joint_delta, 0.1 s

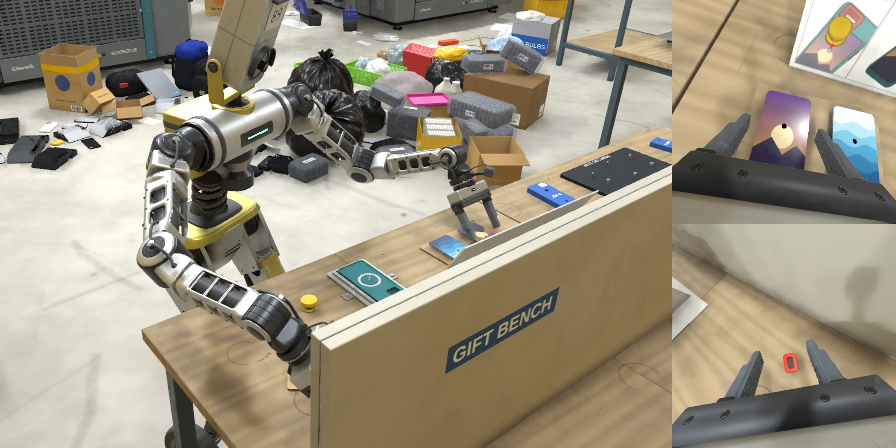R joints 65 48 -47 50 -92 62 -39, 653 -418 99, 60 32 -73, 47 -88 0, 60. L joints 27 34 -3 88 -135 75 -14, 578 353 34, 61 -18 -77, -28 -96 0, 90. Torso joints 372. Base. Camera 1083 -1150 929, -47 73 -50, 83 55 2

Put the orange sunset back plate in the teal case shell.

L499497498495498493498500 B500500500
